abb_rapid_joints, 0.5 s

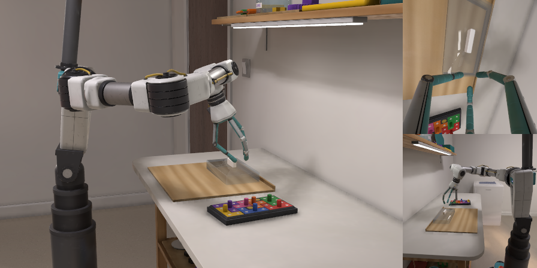R joints 101 54 -86 113 -105 82 -108, 585 -168 98, 40 3 -91, 90 -21 39, 36, tips 0 -25 199, 21 12 199, -21 12 199. Torso joints 250. Camera 202 -1790 506, 15 97 -19, 99 -15 -1
MoveAbsJ [101.0,53.8,-86.3,113.3,-105.5,81.8,-108.0], vmax, fine, tool0;
g_MoveTo 36.4;
Set_thumb [0.0,-24.8,199.3];
Set_index [21.1,12.2,199.3];
Set_middle [-21.3,12.3,199.2];
Set_torso [249.8];

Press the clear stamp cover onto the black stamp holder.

MoveAbsJ [100.4,33.6,-87.7,89.6,-88.1,93.4,-131.2], vmax, fine, tool0;
g_MoveTo 36.2;
Set_thumb [0.0,-24.6,199.3];
Set_index [21.0,12.6,199.1];
Set_middle [-21.1,11.9,199.1];
